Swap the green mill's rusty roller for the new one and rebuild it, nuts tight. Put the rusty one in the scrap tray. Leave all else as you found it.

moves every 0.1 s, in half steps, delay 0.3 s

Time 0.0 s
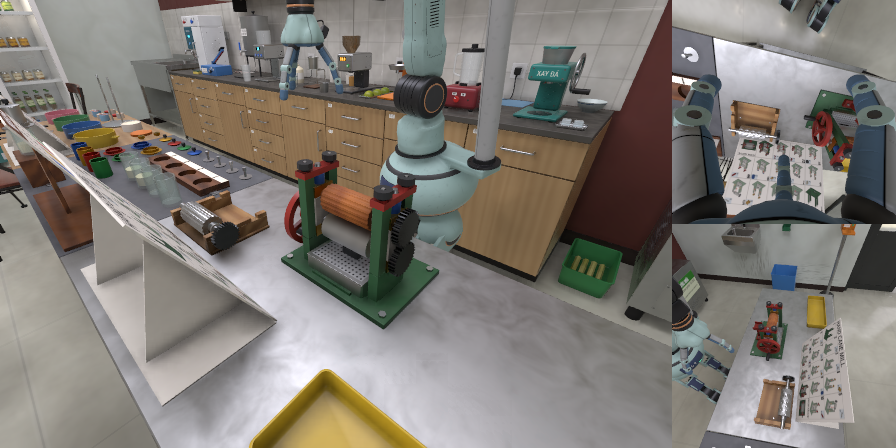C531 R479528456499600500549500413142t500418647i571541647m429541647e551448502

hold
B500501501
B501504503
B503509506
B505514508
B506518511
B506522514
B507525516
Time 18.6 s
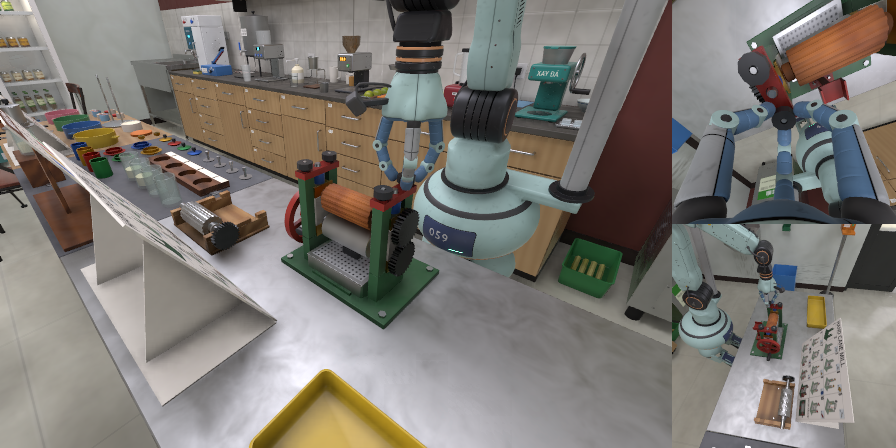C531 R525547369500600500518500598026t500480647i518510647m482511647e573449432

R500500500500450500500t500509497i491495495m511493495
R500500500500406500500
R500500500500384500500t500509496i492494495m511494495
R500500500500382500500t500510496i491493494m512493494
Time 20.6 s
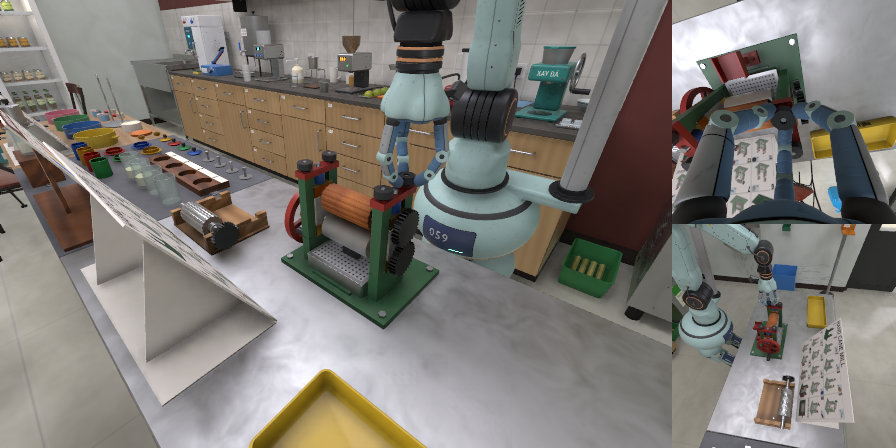C531 R525547369500600500518500402022t500481646i516510646m484511646e573449432

R498498500500380498500
R498498500500380498500t500508497i491493495m509493495
R498500500500382500500t500503499i497497499m503498499
R498500500500398500500t500499500i501500500m499500500
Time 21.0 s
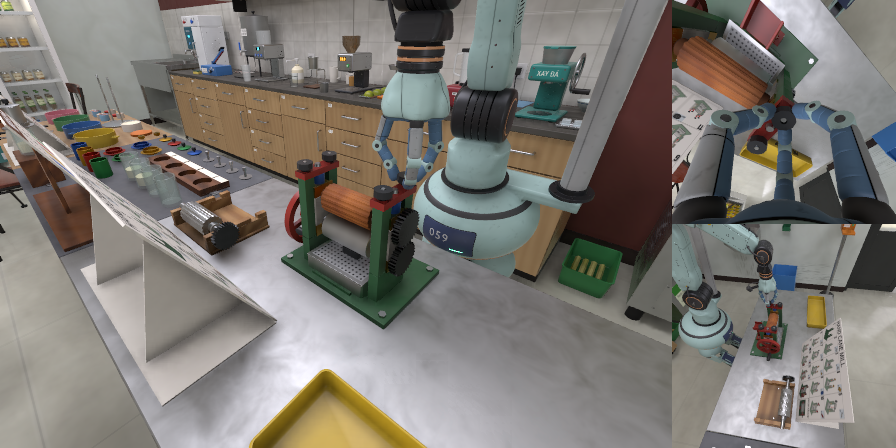C531 R525547369499600500588501452022t500481646i516510646m484511646e573449432

R500500500500482500500t500497500i503501500m498501500
R500500500500570500500t500495500i504502500m497502500
R500500500500612502500
R500500500500620502500t500498500i502501500
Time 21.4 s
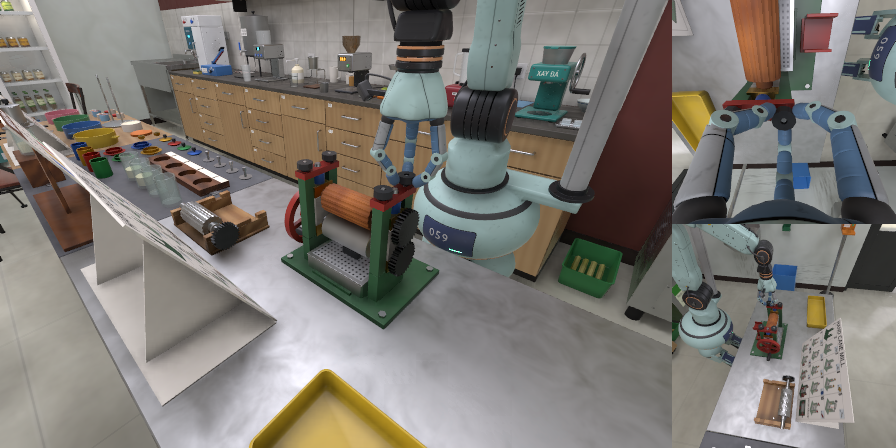C531 R525547369500600500594500535024t500480646i517511646m482511647e573449431

R500500500500620500500t500499500m498500500
R500500500500618500500t500499500i501500500
R500500500500618500500
R500500500500620500500
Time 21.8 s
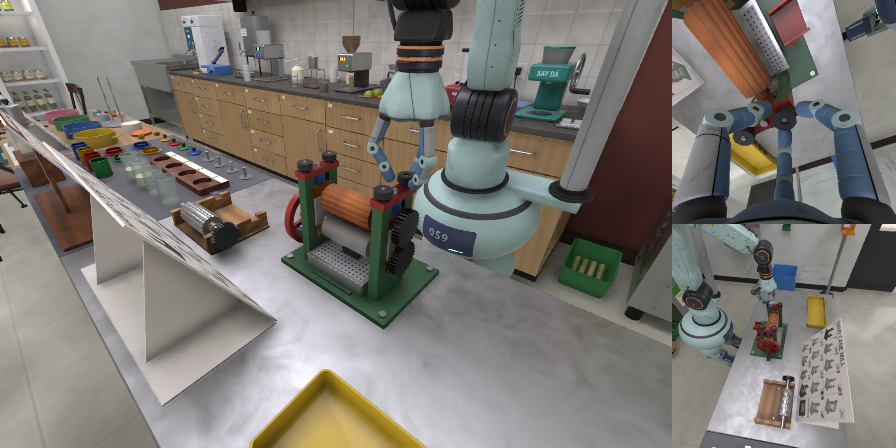C531 R525547369499600500595501467032t500476646i520512646m480513647e573449432

R500500500500618500500
R500500500500620500500
R500500500500618502500
R500500500500620502500i501500500
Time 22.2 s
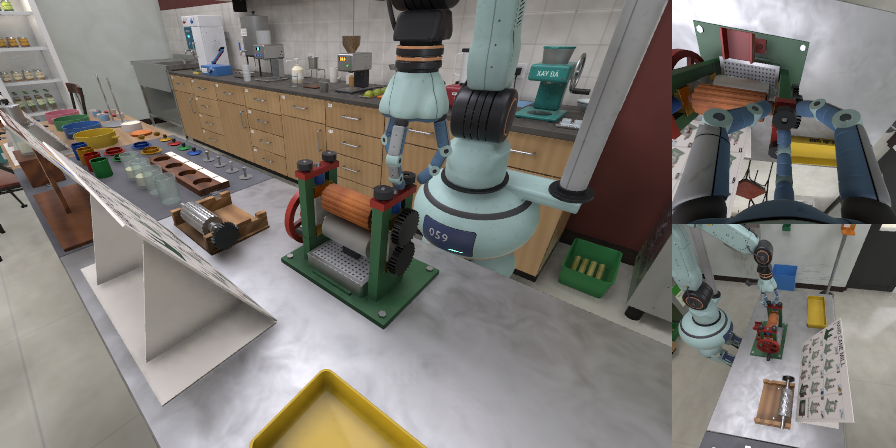C531 R525547369500600500534500406034t500475646i521512646m479513647e573449432

R500500500500618500500
R500500500500618500500
R500500500500618500500
R500500500500618500500
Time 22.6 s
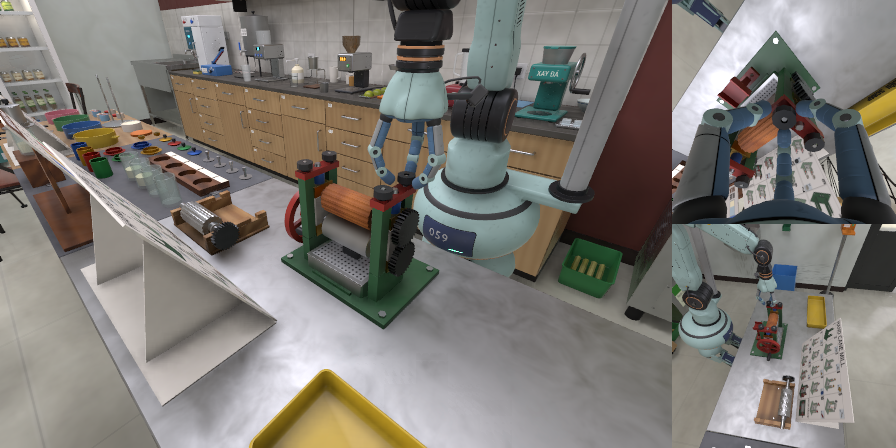C531 R525547369499600500447499415034t500475646i521512646m479513647e573449432

R500500500500618500500
R500500500500618500500
R500500500500620502500
R500500500500618502500
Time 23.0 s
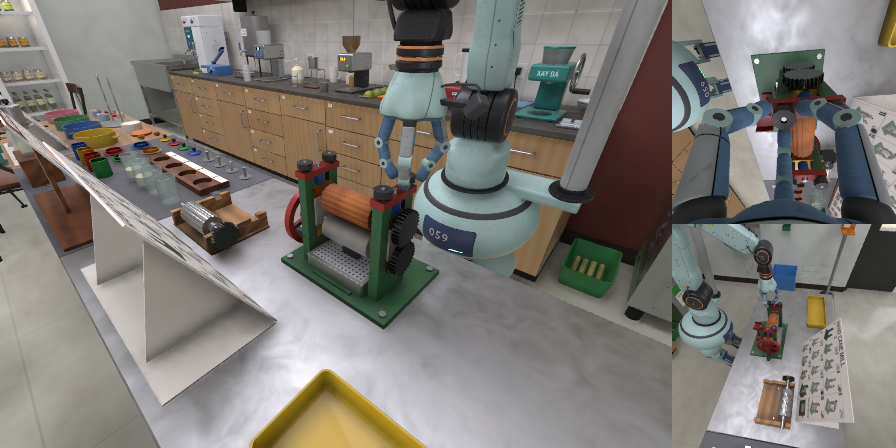C531 R525547369500600500401500489034t500475646i522512646m479513647e573449432

R500500500500618500500
R500500500500618500500t500505500i496498500m504497500
R500502500500618500500
R500500500500608502500t500505500i496498500m504497500
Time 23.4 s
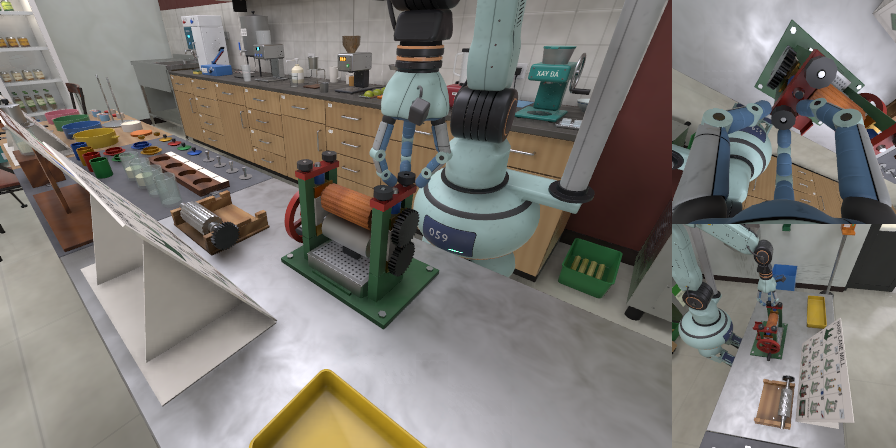C531 R525547369499600500429500571034t500475646i522512646m479513647e573449432

R500500500502570500500i496498500m504498500
Rt500499500i496498500m501500500
R500500500500504500500t500502499i498499499m502498499
R500500500t500507497i493497496m507495496
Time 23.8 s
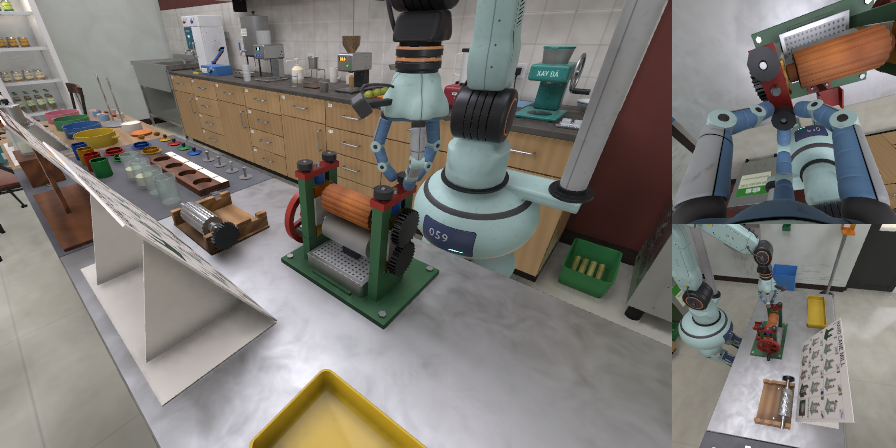C531 R525547369500600500508500600027t500479647i519510646m482511647e573449432

Rt500511496i488494494m513492494
R500500500500492500500t500512495i486493493m514492492
R500500500500450500500m514492493
R500500500500404500500t500510496
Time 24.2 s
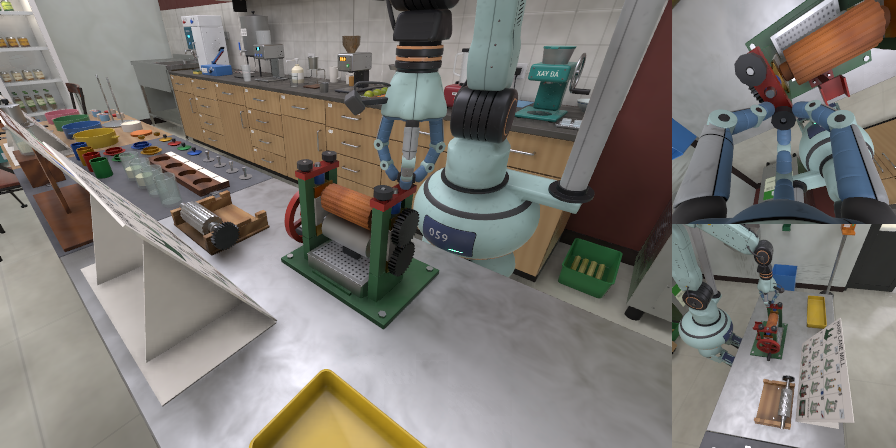C531 R525547369500600500520500598024t500480646i518509646m483510647e573449432

R500500500500384500500
R500498500500380500500i488494494
R500498500500382498500
R500500502500380498500
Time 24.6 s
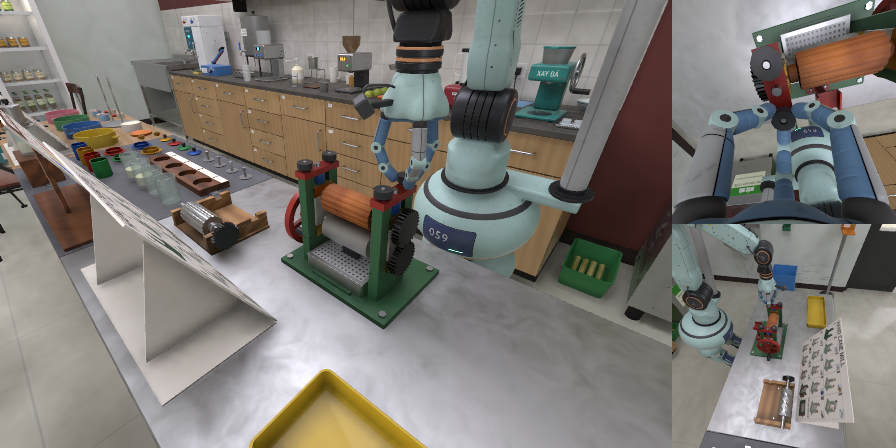C531 R525547369499600500483500599022t500481646i516509646m483510646e573449431

R500500502500380500500
R500500502500382500500
R500500502500380498500
R500500502500380498500
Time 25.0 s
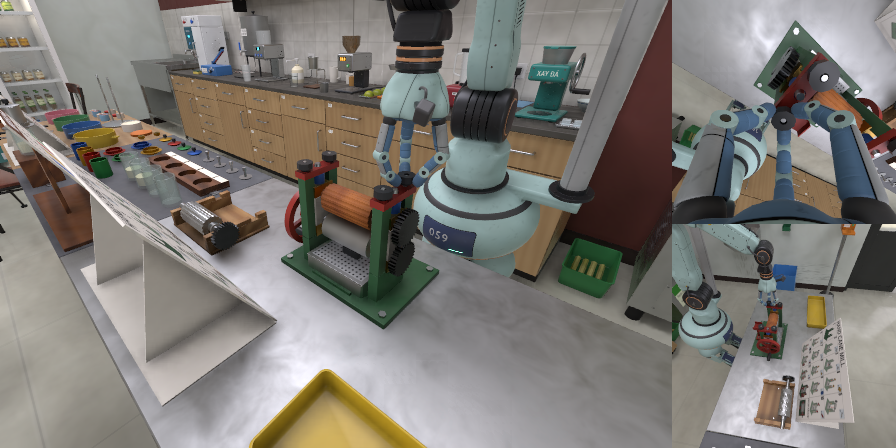C531 R525547368500600500412500548022t500481646i516509646m483509646e573449431

R500500502500384500500
R498500502500382500500
R498500502500380498500
R498500502500382498500
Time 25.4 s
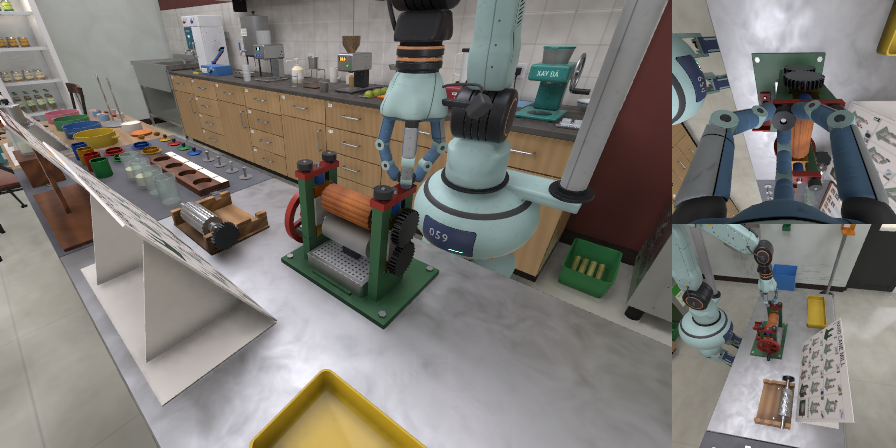C531 R525547368500600500408500461022t500481646i517509646m483510646e573449432

R498500502500382500500
R498500500500380500500
R498500500500380500500
R498500500500380500500
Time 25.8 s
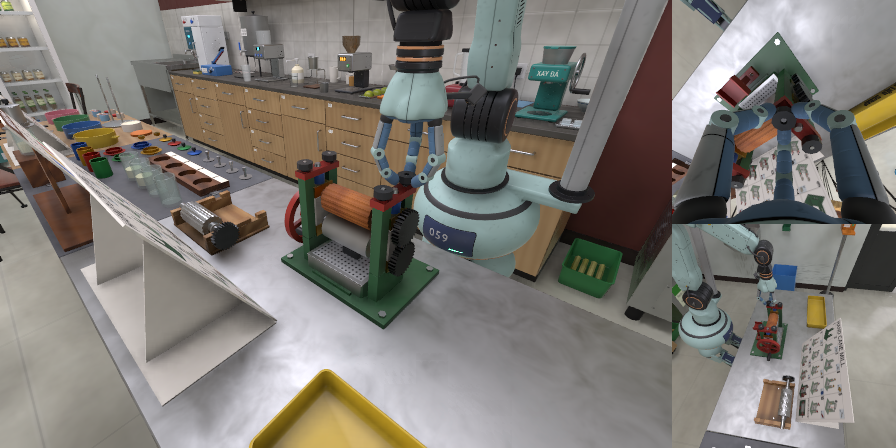C531 R525547369500600500472500404022t500481646i517509646m484510646e573449432

R498500500500382500500
R498500500500382500500t500510495m514493493
R498500500500380500500
R500498500500380498500t500508497i490495496m510495495
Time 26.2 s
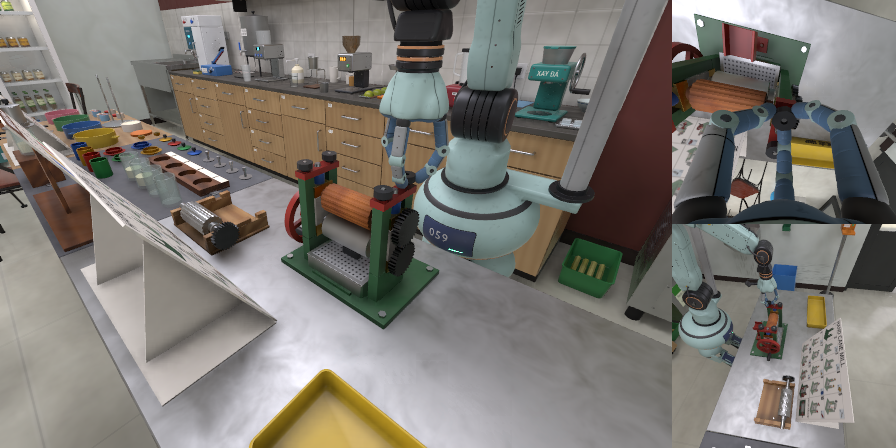C531 R525547369500600500558500419022t500481646i517509646m484510646e573449432

R500498500500380498500t500502500i497498499m504498499
R500500500500400500500t500499500i501500500m499500500
R500500500500480500500t500497500i503501500m497501500
R500500500500570500500t500495500i504502500m497502500
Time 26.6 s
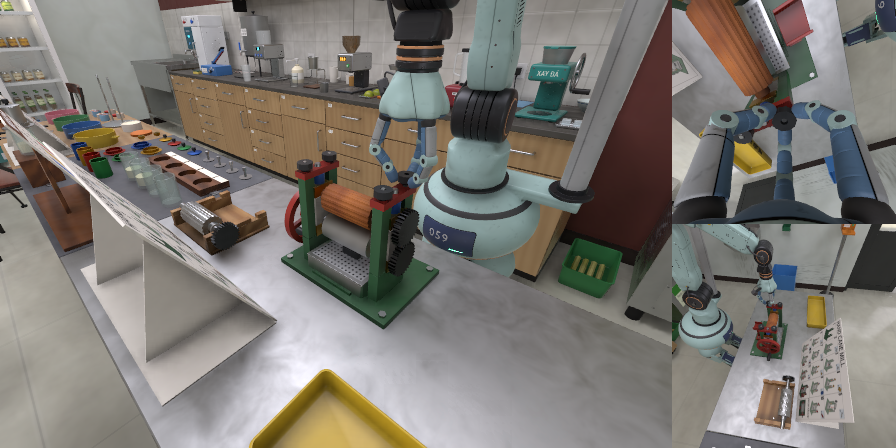C531 R525547369500600500600500496022t500481646i517509646m483511646e573449432

R500500500500612502500
R500500500500618502500t500498500i501501500m498501500
R500500500500618500500t500499500i501501500
R500500500500618500500
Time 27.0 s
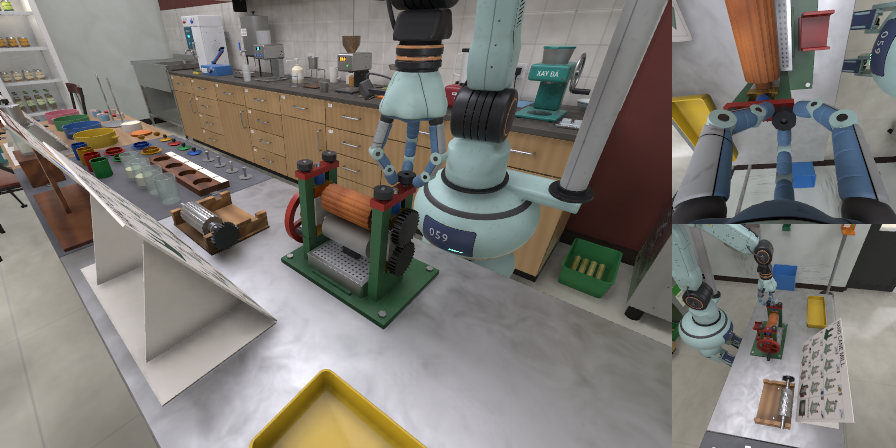C531 R525547369500600500599500512029t500478647i520510646m481512647e573449432

R500500500500618500500t500499500m499500500
R500500500500620500500
R500500500500620500500
R500500500500620500500i500501500
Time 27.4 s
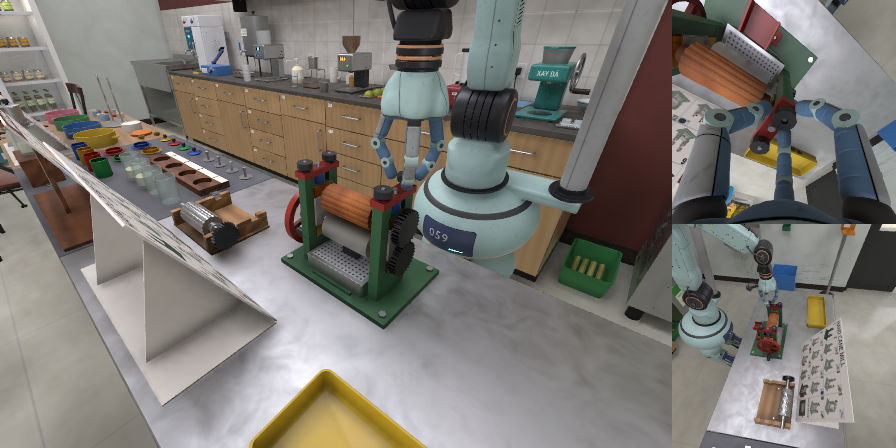C531 R525547369500600500571500430033t500475647i521512646m479513647e573449432

R500500500500618500500
R500500500502618500500
R500500500502618500500
R500500500500618502500
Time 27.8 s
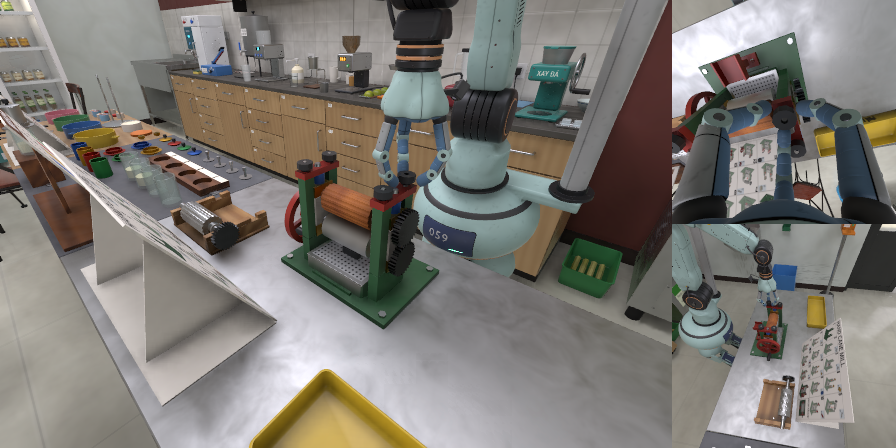C531 R525547369500600500489500401034t500475647i522512646m478513647e573449432

R500500500500618502500
R500500500500618500500
R500500500500618500500
R500500500500618502500
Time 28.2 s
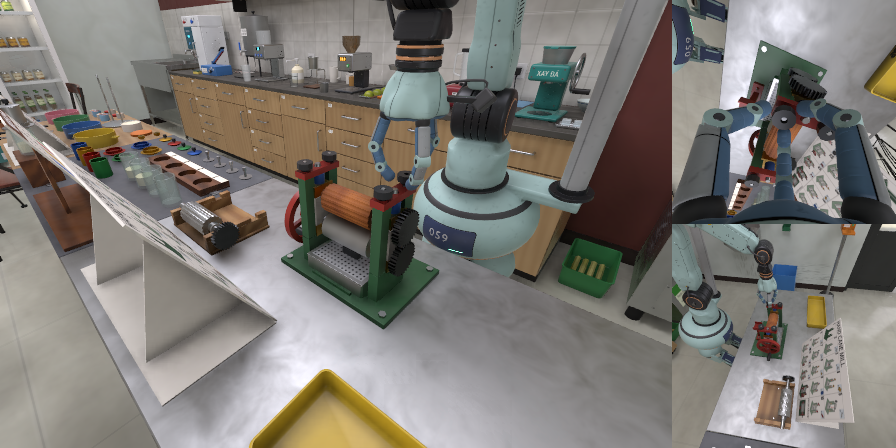C531 R525547369500600500415500447034t500475647i522513646m478513647e573449432

R500500500500618502500
R500500500500618500500
R500500500500620500500
R500500500500620502500t500505500i496497500m505497500
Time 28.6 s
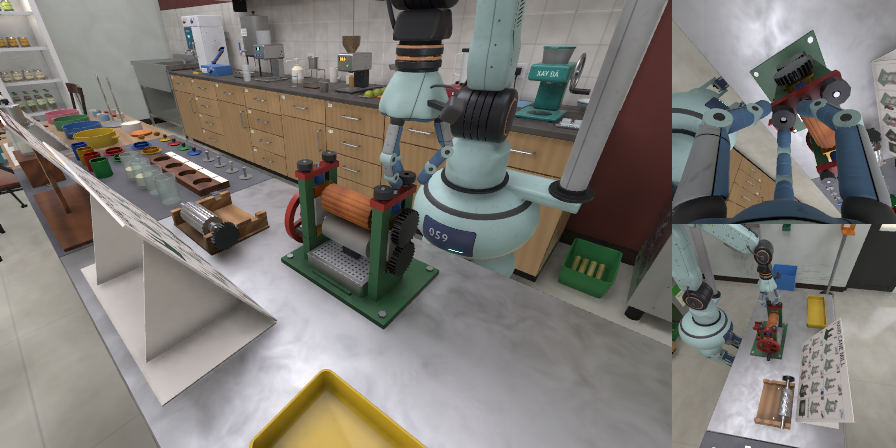C531 R525547369500600500405499533034t500475647i522513646m478513647e573449432

R500500500500618502500
R500500500500612500500t500505500i496497500m505497500
R500500500500568500500t500505500i496498500m505497500
Rt500500499i496498500m500499499
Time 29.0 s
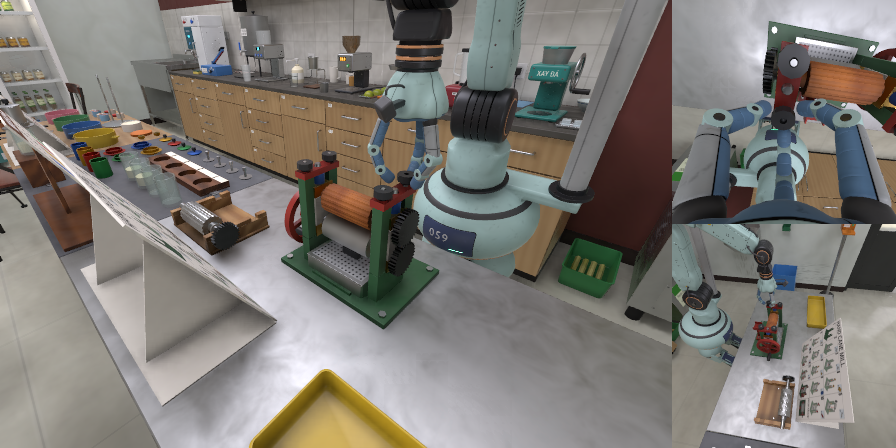C531 R525547369500600500467500594033t500476647i521512647m479512647e573449432

Rt500503499i498499499m504497498
R498502500500500500500t500507497i493496496m509494495
R500500500500492500500t500510496i491495494m512493494
R500500500500450500500i491495496
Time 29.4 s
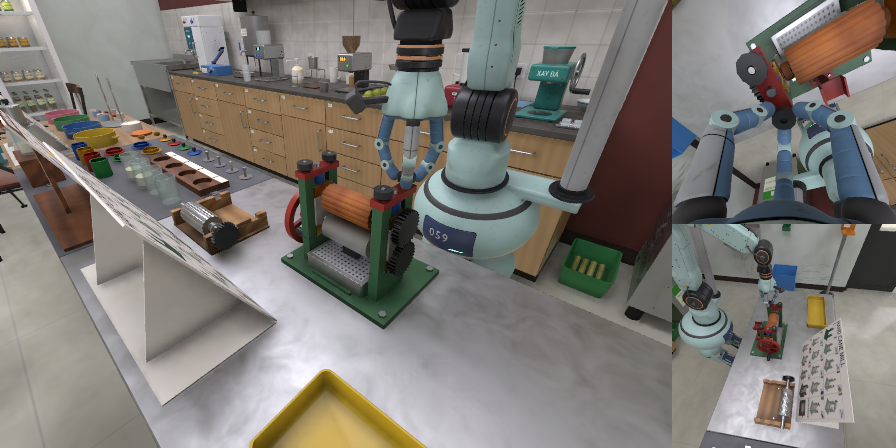C531 R525546369500600500519500598025t500479647i517510647m482511648e573449432

R500500500500406500500
R500498500500386500500i491494496m512494495
R498498500500382500500t500509496i489493495m514493494
R498498500500382498500t500511496i488492494m515493493
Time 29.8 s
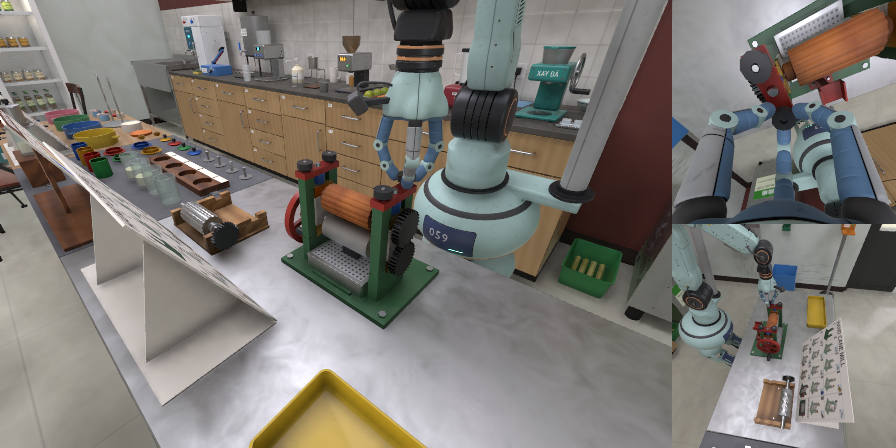C531 R525547369500600500504500600023t500480646i516510646m483510647e573449432

R500498500500382498500t500511495i488491493m516493492
R500500500500382500500
R500498500500380500500
R500498500500382498500
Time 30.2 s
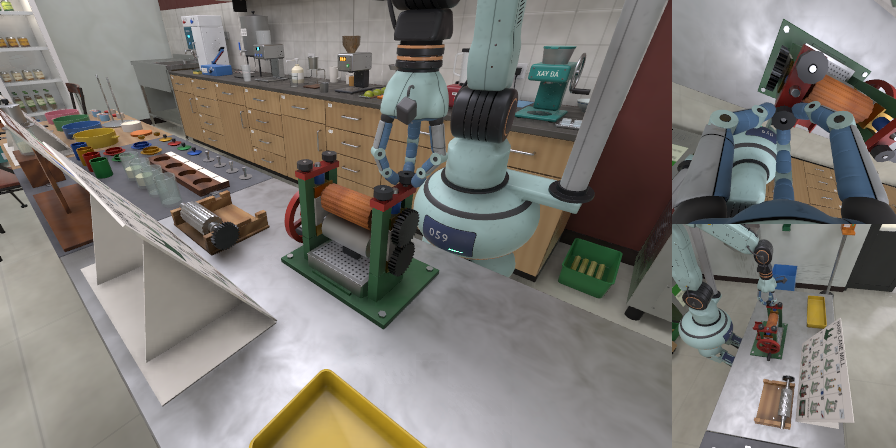C531 R525547369500600500425500566023t500480646i516510646m483509647e573449432

R498498500500382498500
R500498500498382500500
R500498500498380500500
R500498500500382500500
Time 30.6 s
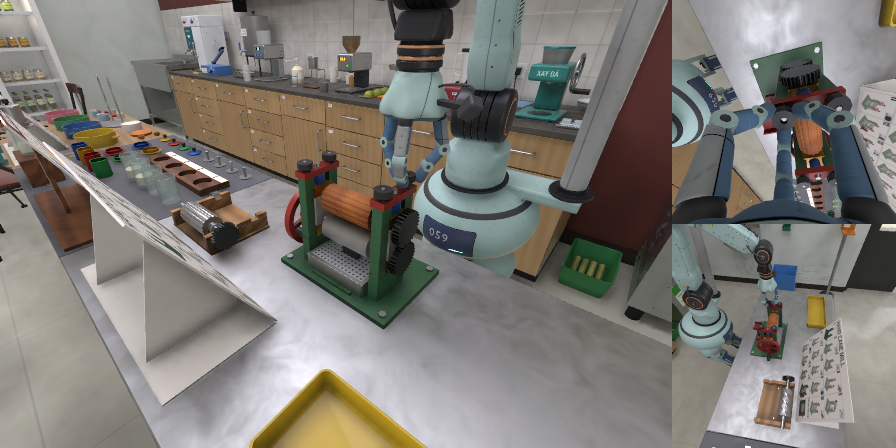C531 R525547369500600500402500483023t500481646i516509646m483510647e573449432

R500498500502382500500
R500498500500380500500
R500498500500380498500
R500498500500382498500
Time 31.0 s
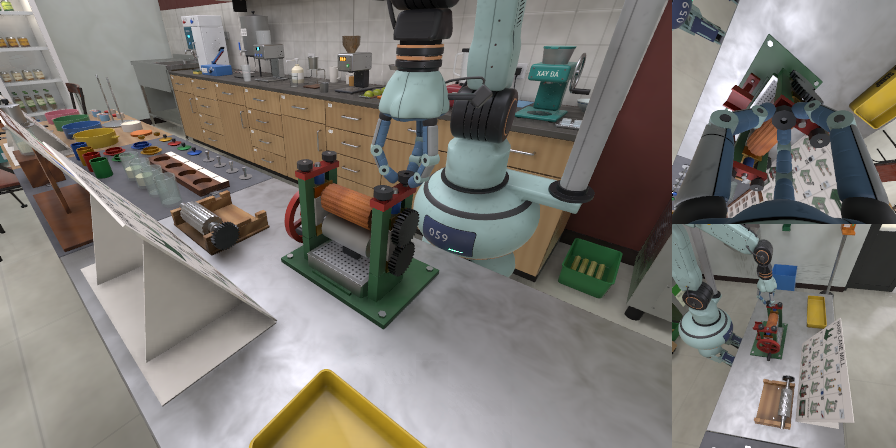C531 R525547369499600500452499412023t500480646i517509646m484510647e573449432

R500498500500382500500
R500498502500382500500
R500498502500380500500
R500498500500382500500
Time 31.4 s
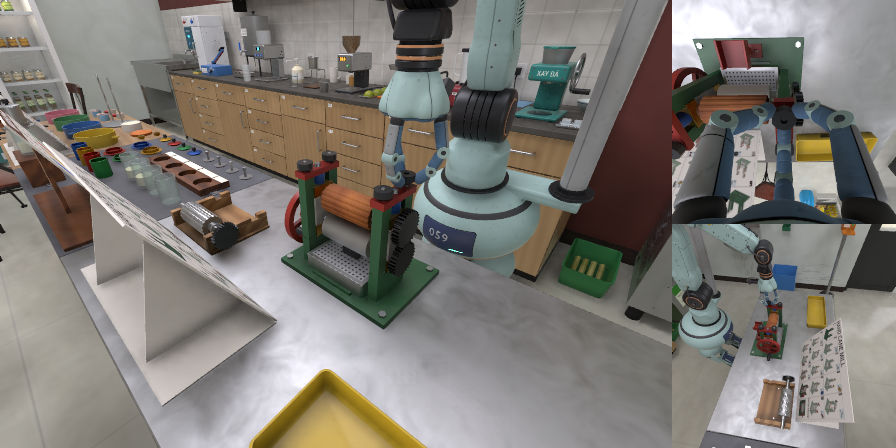C531 R525546368500600500539500408023t500480646i517509646m484510647e573449432

R500498500500382500500
R500498500500382500500
R500498500500390500500
R500488502500430500500
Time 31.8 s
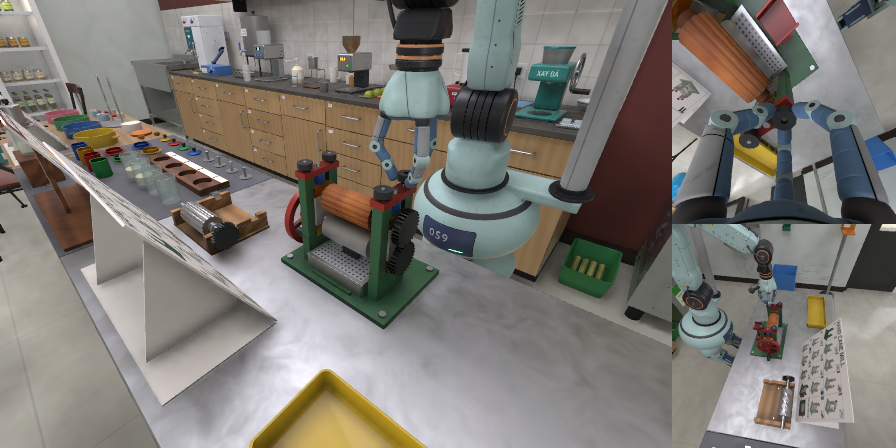C531 R525546369500600500596500473023t500481646i517509646m484510646e573449432

R500480502500476500500
R500476502t500509497i488493494m512494495
R500478500t500508497i489494495m510494496
R500486500i490495495m509495496
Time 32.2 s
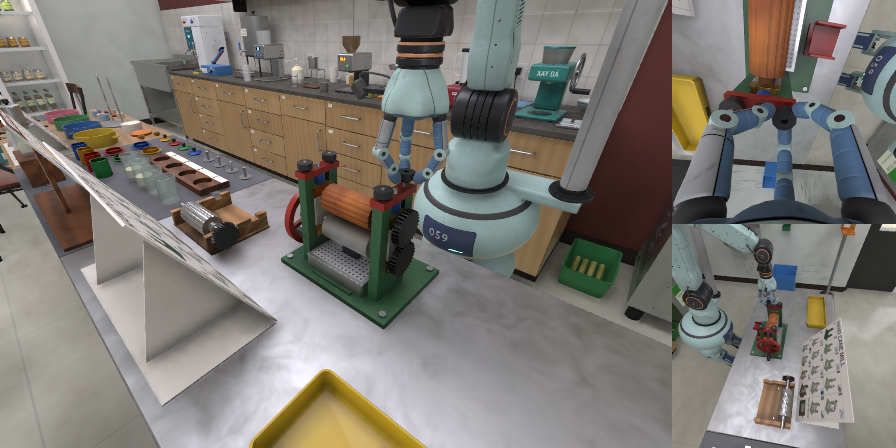C531 R525545369499600500589501545023t500481646i517509646m484510646e573449432

Rt500508497
Rm510495495
hold
R500498500
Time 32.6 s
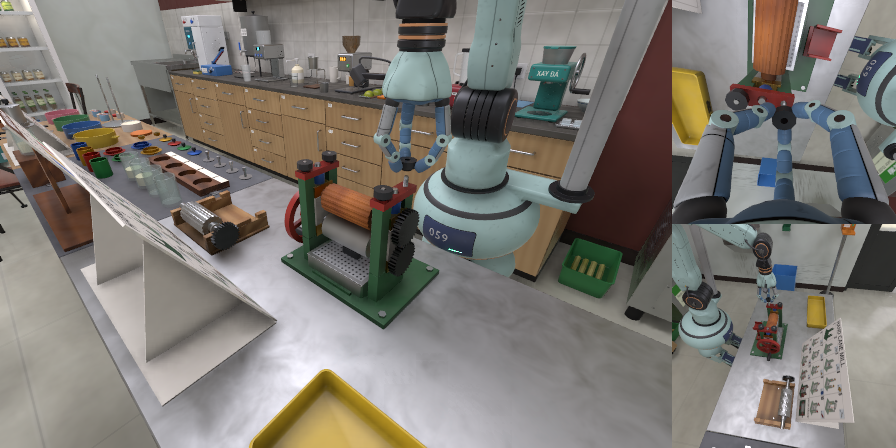C531 R525541369499600500589501547023t500480647i517509646m484510647e574448434

hold
hold
hold
R510494487500512500500
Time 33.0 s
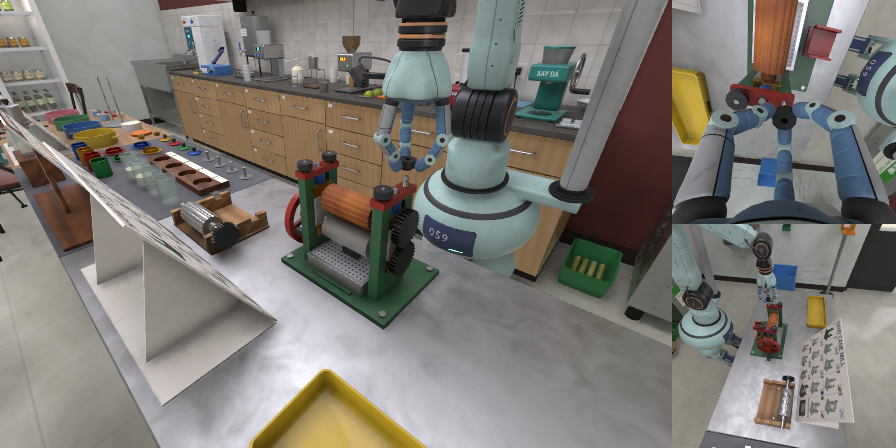C531 R525541369499600500589501546023t500480647i517509646m484510647e574448434

R523488473500528500500
R544492451500546500500
R561498431500558500500i489494494m510494495
R570500418500566500500t500509496i487493494m512493495
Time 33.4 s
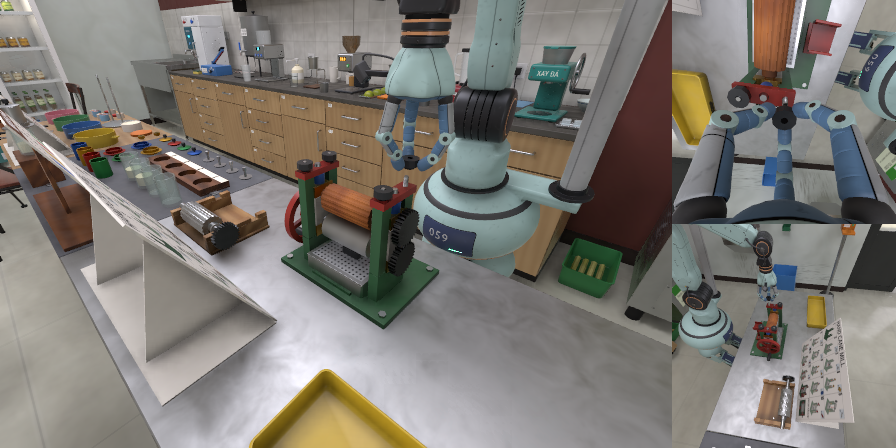C531 R527540367499600500592501540023t500480647i517509646m484510647e574448434

R575504412498572500500t500511495i486493493m513492493
R572522418498580500500i486492493m514492493
R565546427498588498500
R549576445498590498500
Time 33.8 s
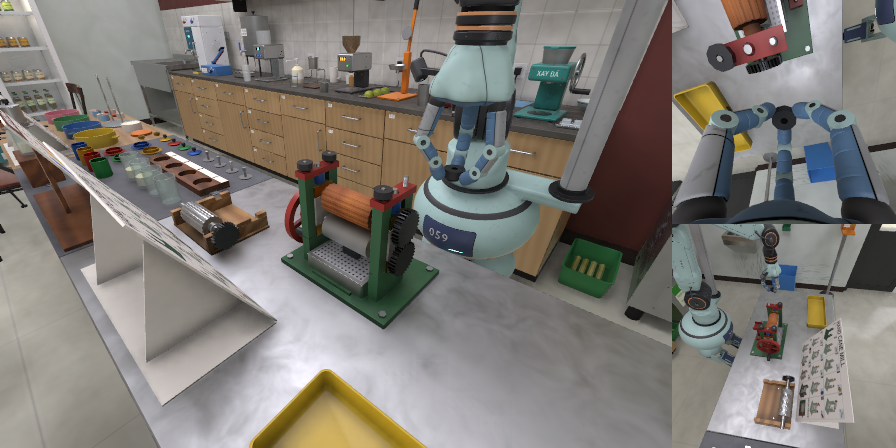C531 R540539351499600501600501496023t500481647i517509646m484510647e571449429

R528600467498588500500
R512614487498582500500
R502618498498576500500
R500616502498574500500
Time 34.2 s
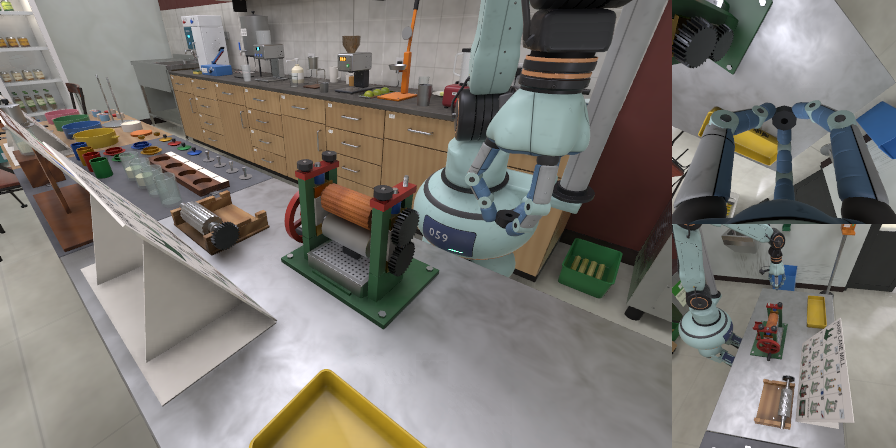C531 R552551337499600501577501437022t500481646i517509646m484510647e569453416

R500616502498572500500
R500614502500568500500
R498600502500562500500
R498576502498546500500
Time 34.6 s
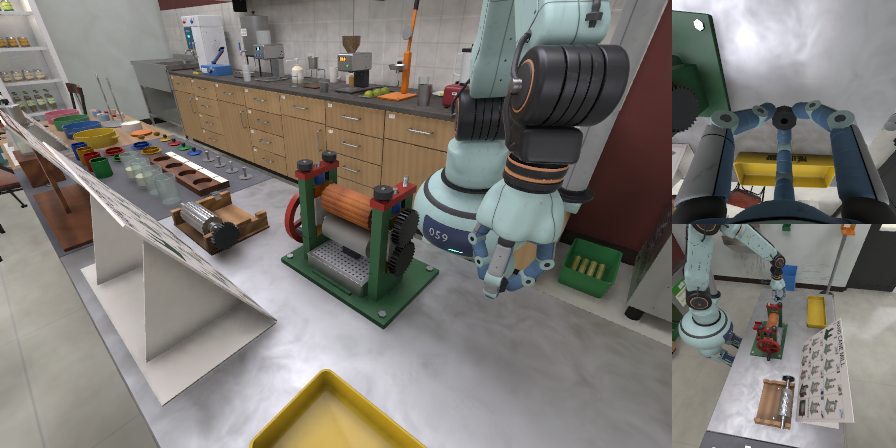C531 R553577336500600500530500405022t500481646i517509646m484510647e566458403

R500552502498528500500
R500534502
R500524500500504500500t500508497i489494495m511495495
R500514500t500503499i496498499m504498499
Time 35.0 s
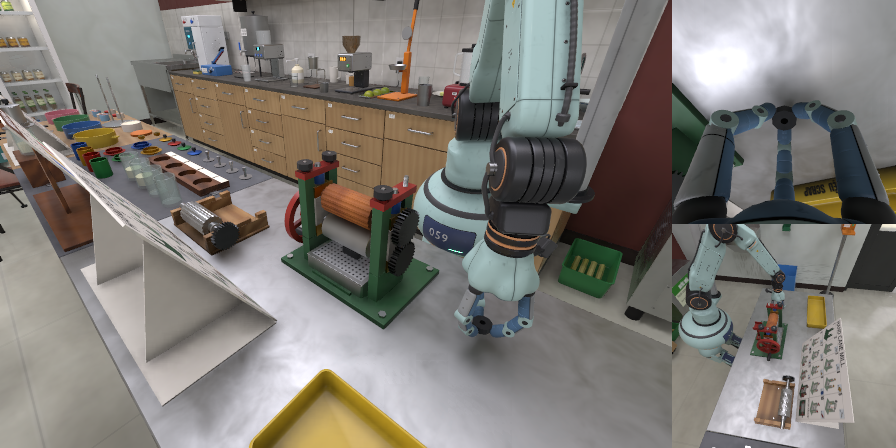C531 R553596336500600500490500400022t500481646i517509646m484510647e563466391

R500506500t500499500i501501500m499500500
Rt500497500i502502500m497502501
Rt500496500i503502500m495503501
Ri503502500m496502501
